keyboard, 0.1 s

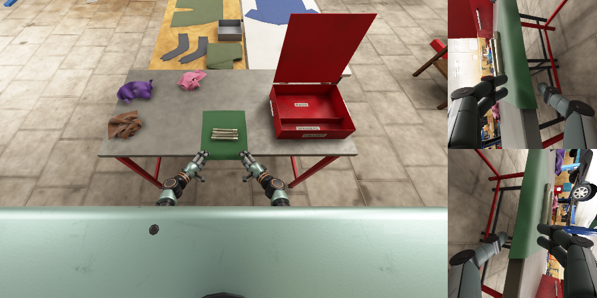R 97 781 345, -50 38 78, -21 -93 32, 44, tips 0 -31 145, 12 30 147, -12 30 147. L -96 781 345, 50 37 78, -20 93 -31, 45, tips 0 32 146, 12 -30 147, -12 -30 146. Base. Head 0 63. Camera 1638, 0 89 45, 100 0 0

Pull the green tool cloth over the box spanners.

R> index 0 -1 0 L> x1 thumb 0 -1 0
